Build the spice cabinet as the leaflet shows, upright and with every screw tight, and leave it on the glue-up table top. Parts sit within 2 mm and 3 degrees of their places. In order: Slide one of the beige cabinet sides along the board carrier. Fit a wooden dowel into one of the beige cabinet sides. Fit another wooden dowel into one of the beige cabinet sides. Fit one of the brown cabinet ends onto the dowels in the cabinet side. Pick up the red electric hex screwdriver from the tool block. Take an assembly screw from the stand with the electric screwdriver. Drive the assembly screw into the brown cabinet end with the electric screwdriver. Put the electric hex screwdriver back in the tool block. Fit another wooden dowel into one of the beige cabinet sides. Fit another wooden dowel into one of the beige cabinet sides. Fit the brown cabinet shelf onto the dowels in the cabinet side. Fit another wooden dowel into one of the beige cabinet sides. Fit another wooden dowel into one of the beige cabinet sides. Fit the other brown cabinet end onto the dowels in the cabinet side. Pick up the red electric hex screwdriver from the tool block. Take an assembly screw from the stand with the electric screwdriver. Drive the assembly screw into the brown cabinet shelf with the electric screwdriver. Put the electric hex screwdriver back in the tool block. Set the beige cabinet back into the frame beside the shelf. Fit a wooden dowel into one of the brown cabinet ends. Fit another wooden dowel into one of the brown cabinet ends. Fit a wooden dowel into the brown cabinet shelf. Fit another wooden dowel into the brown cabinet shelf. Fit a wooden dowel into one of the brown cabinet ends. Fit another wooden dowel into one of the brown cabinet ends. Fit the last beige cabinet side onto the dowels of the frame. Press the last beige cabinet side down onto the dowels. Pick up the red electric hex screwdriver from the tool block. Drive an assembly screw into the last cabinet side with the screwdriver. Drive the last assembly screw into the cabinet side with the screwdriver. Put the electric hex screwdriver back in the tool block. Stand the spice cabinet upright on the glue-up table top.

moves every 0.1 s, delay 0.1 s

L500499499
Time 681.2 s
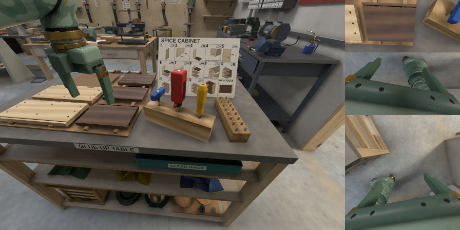C538 R649547274500600500595501468110e627507207 L445547331501600500595499469110e387512292 E518538

R500497499e498494499 L500497499
R499490498e494482498 L499491498e500491497
R499482497501500500500e490470497 L499483498501500500500e500483495
R499475497e488464499 L499476498e501477494
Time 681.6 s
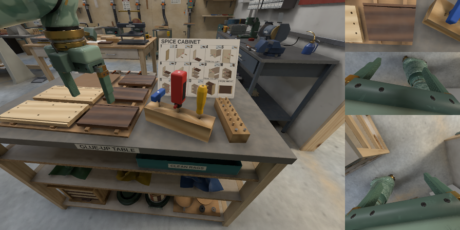C538 R649547275499600501595501468110e625503208 L446546332501600500595500469110e388511293 E518538

R500471498e486461501 L500471498e503473494
R500475500e488465502 L500475499e502475495
R499477500e490467502 L500477500e502476495
R500479500e491470502 L500479500e501476495
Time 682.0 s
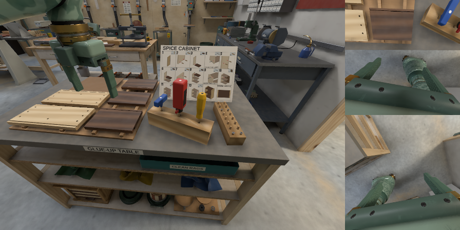C538 R650545279499600501595501468110e621498213 L447545337500600501595500469110e391510295 E518538

R500478500e491470503 L500478500e502475495
R500479500e491471503 L500479500e502476496
R500478500e490470504 L500478500e502476496
R500478500e489470505 L500478500e502476496
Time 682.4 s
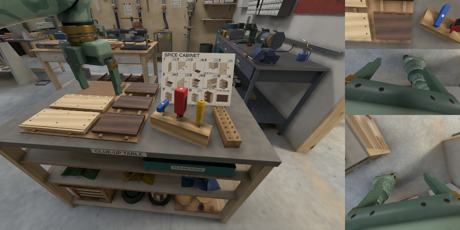C538 R652546283499600501595501468110e620497218 L448545341500600501595500469110e393511298 E518538

R500480501e489471506 L500480500e502477497
R500486501e491474506 L500486501e501480498
R500493501e492481506 L500493501e500488500
R500498501e495491505 L500498501499500500500e501496500
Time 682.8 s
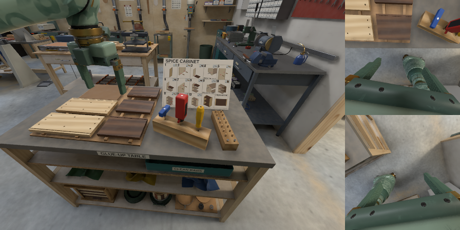C538 R653549288499600501595501468110e616492226 L450548345500600501595500469110e395510301 E518538

hold
L500499500
hold
hold
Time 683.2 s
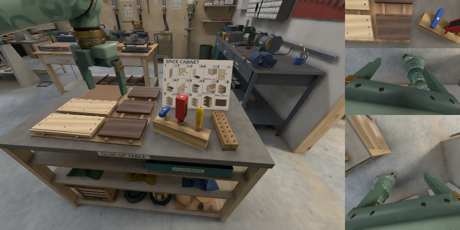C538 R653548288499600501595501468110e615492226 L450548345500600500595500469110e395509301 E518538

R505499504505502500500 L501499502502503500500
R514500511513504499500e513511486 L502501507504509501500
R523498515524506501500e522520472 L503503513507516502500
R529493517534506503500e526529458 L503504518510523503500
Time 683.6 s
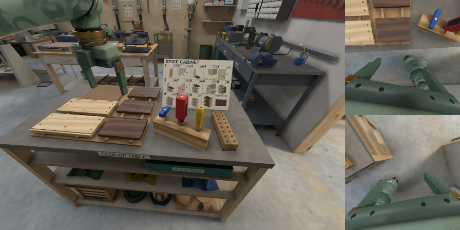C538 R658548292500598519593507464110e620496220 L451549348499600505591503458110e396511302 E518538

R528485516541504503500 L504504521511526503500
R522479514544500503500 L505504522512527503500
R513474513544496502500 L505505522512527503500
R505469512543494501500 L505505522512527503500
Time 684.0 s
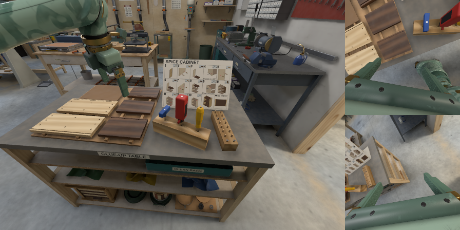C538 R668541298496570571592530475110e630514200 L452551358500598522567516428110e396517305 E518538

R497464511543494499500 L505504522512527503500
R492460511544495498500 L505504522512528504500
R488457510544498498500 L506504521512527504500
R486454508544500498500 L506504522512527503500
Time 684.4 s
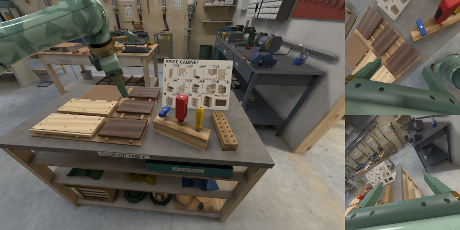C538 R665525303492516598594535502110e633538191 L455553367506593537533533412110e395524307 E518538

R487453507542504498500 L505504519510524502500
R489457507538509501500 L504503514508518502500
R490466512532513504500 L502501508506511501500
R489477518523514506500 L501500503
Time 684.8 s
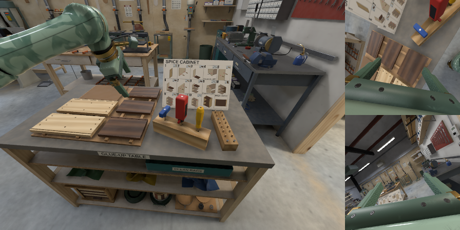C538 R661508308504463593595531509110e633556195 L457555373515588545507544411110e394529307 E518538

R484488526511513506500
R479499533501512506500e505487520 L500500499500500500500
R475510535491510503500e506476517
R472521536483508500500e505476518
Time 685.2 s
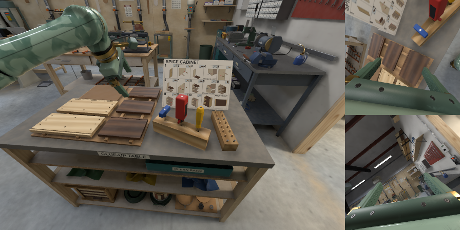C538 R652506321522460589592538494110e634555205 L457555373515588545506545411110e394529307 E518538

R468528535477505496500e503479520 L500499500
R461535533472501492500
R455540530467496487500
R455542522465493482500
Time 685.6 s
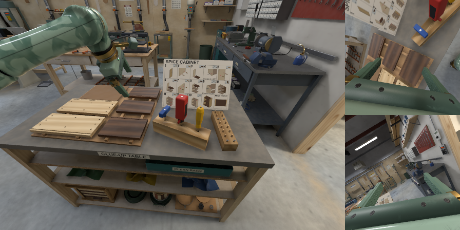C538 R636520336522493597596521480110e635547214 L457555374515588545507545411110e394529307 E518538

R457542514464490479500
R463541504465488477500
R470539496466486477500
R478536489467484477500
